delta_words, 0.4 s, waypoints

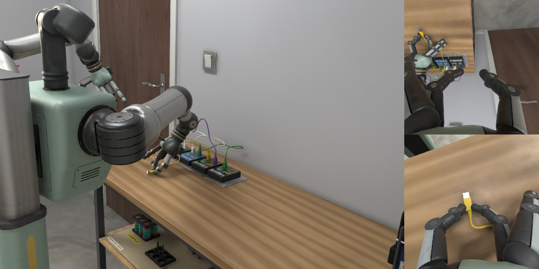R -164 628 1489, -54 80 -24, -41 0 91, 8, tips 0 -20 144, 23 95 135, 0 6 144, -23 96 135. L -361 389 1644, 37 90 23, -52 0 85, 29, tips 0 24 145, 23 -102 129, 0 -23 146, -23 -99 132. Base. Camera 1427, 1 30 95, 100 -4 0

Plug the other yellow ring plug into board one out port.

R right 21 up 57 near 4 tipaway 6 tipright 5 close 8t500523490i500490507m500473484r500489507 L up 1 near 1 tipaway 0 open 1t500500500i500501500m500500500r500496496 B500500500
